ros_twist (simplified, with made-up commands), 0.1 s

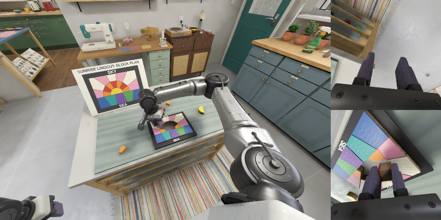R 414 -358 822, -24 -6 -97, 94 23 -25, 22. L 520 132 821, 0 1 -100, 35 94 1, 42. Base. Head -60 47. Camera 200 -69 1321, 34 -59 -74, -87 -50 0

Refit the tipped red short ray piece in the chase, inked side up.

right_twist: {linear: {x: 0.086, y: 0.059, z: -0.003}, angular: {x: -0.06, y: 0.42, z: -0.57}}
right_gripper: {position: 0.016}
left_twist: {linear: {x: 0.000, y: 0.000, z: 0.000}, angular: {x: 0.00, y: 0.00, z: 0.00}}
left_gripper: {position: 0.042}
cmd_vel: {linear: {x: 0.000, y: 0.000}, angular: {z: 0.00}}
head: {pan: 0.00, tilt: 0.00}
